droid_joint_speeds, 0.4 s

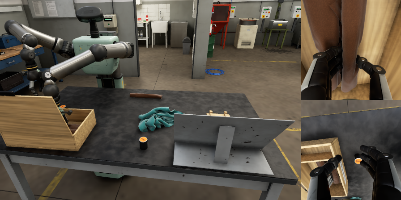R joints 137 43 -126 118 -72 28 -20, 471 -236 173, 1 1 -100, -100 0 -1, 47, tips 0 -33 145, 23 31 147, 0 31 147, -23 31 147. L joints 104 -7 -124 55 -63 24 -24, 670 -17 32, 14 0 -99, 99 0 14, 18, tips 0 15 143, 23 -21 146, 0 -20 146, -23 -19 146. Torso joints 690. Base. Camera 1438 649 666, -87 -16 -46, -16 99 -3

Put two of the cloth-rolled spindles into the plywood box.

[0.00, 0.00, 0.00, 0.00, 0.00, 0.00, 0.00, 0.63, 0.000, 0.000, 0.000, 0.000, 0.000, 0.000, 0.000, 0.000, 0.000, 0.000, 0.000, 0.000, -0.01, -0.02, 0.00, -0.04, -0.04, 0.10, -0.04, 0.97, 0.000, 0.000, 0.000, 0.000, 0.000, 0.000, 0.000, 0.000, 0.000, 0.000, 0.000, 0.000, 0.000, 0.000, 0.000, 0.000]
